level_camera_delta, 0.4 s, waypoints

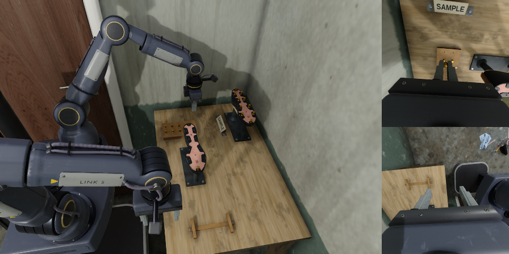R -71 639 295, 0 100 0, -99 0 -16, 70. L 23 738 862, 0 100 0, 16 0 -99, 8. Base. Camera 869, 1 71 71, 100 -1 0

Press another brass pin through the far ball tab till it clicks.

R500500500 L508428439500500500492 B500500500
